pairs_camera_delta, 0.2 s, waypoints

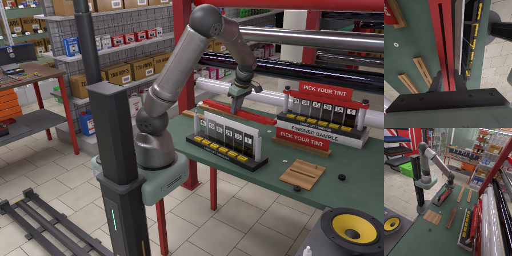R 192 -82 1391, -13 81 58, -71 33 -62, 28. Base. Camera 715, -4 -90 -43

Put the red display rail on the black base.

position x=-38 y=+4 z=-29 rotation rx=-0.2 ry=+0.7 rz=+0.8 grip=-10
